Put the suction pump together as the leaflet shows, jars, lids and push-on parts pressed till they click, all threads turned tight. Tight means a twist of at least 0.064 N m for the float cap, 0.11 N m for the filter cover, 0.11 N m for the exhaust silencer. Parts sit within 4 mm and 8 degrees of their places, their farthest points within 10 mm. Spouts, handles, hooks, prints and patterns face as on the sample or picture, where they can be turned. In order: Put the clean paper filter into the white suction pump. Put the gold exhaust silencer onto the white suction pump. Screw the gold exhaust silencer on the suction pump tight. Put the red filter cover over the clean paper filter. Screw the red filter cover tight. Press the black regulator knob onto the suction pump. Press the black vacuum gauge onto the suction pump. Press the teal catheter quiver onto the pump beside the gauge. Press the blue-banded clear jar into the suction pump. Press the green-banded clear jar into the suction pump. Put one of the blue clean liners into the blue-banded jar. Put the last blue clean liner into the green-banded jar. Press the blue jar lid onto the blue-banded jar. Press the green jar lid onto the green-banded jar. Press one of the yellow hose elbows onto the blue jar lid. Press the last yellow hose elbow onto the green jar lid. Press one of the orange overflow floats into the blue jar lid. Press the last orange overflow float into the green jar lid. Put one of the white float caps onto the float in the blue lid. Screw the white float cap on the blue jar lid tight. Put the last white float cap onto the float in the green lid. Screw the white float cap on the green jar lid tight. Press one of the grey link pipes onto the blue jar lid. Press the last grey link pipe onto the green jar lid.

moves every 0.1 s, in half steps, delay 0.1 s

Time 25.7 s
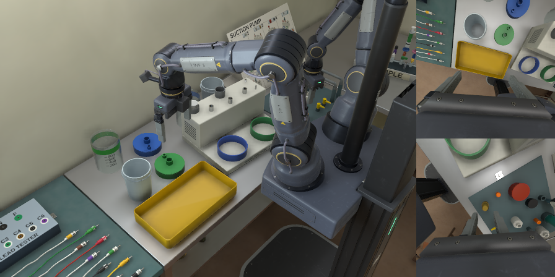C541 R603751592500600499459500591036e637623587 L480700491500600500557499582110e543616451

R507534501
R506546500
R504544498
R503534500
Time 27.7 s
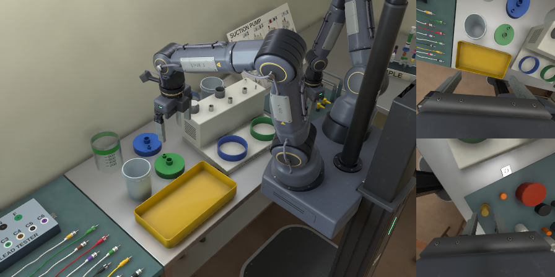C541 R604765592500600500456500590036e618631596 L480700491500600500557500582110e543616451

R500526497e443518501
R503514497e464510498
Re487504499
hold
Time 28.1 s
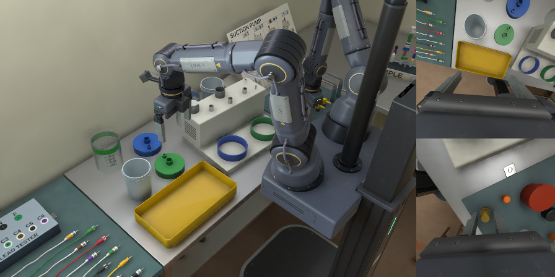C541 R604770592500600500456500590036e610633596 L480700491500600500557499582110e543616451

R501500499500500500495
hold
hold
hold
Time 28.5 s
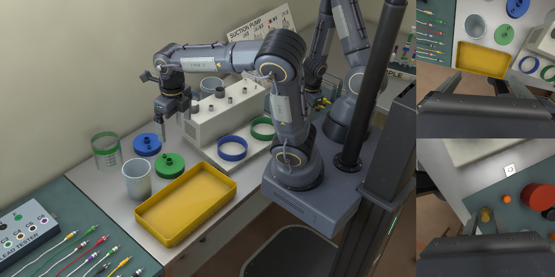C541 R604770592500600500456500590033e610633596 L480700491500600500557499582110e543616451

R501498499500500500495
hold
R501500499500500500495
hold
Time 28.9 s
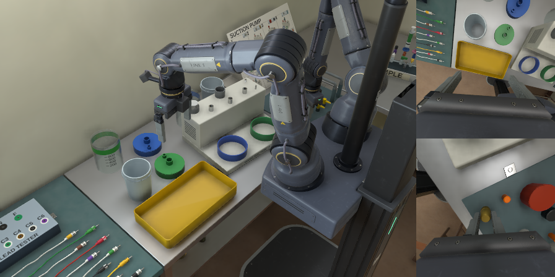C541 R603770592500600500456500590023e610633596 L480700491500600500557499582110e543616451

R503500500499500501495
hold
R503500500500500500500
hold
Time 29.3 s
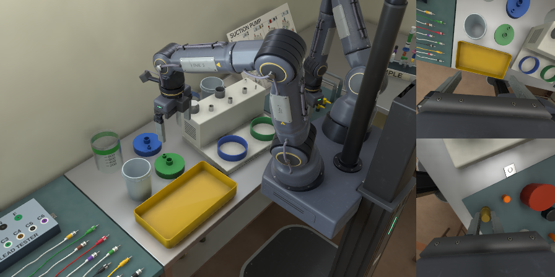C541 R604770592500600500456500590023e611633596 L480700491500600500557499582110e543616451

hold
R500484500e524486492
R500464500e567474490
R499436499501490501500e615462482
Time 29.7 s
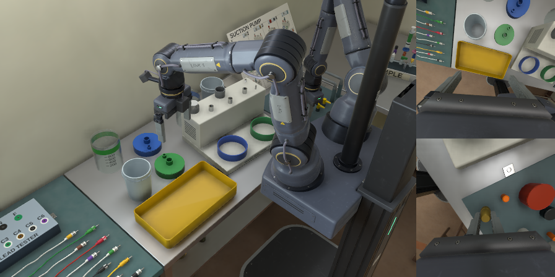C541 R603766592500600500456500590023e617631595 L480700491500600500557499582110e543616451

R495414503501480501500e627456463
R481402507500474500500e606458444
R462402509499468499500
R443410516499466499500
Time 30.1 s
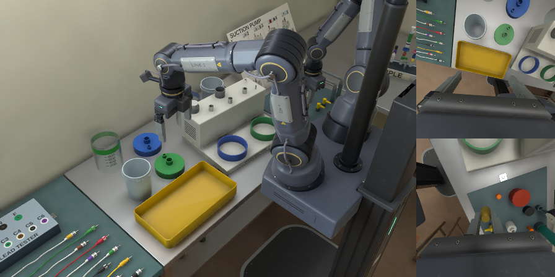C541 R599746594500600500440500580023e640622584 L480700491500600500557499582110e543616451

R429420520499468501500
R414434525499470501500
R407446527500470500500
R403458528500472500500
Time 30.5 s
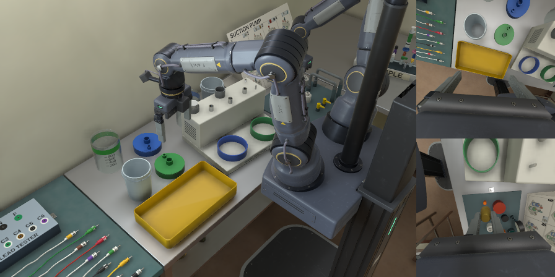C541 R581732599501600500424501565023e638621584 L480700491500600500557500582110e543616451

R400464531501472501500
R400474531501472501500
R398480530501470501500
R403488528501466501500
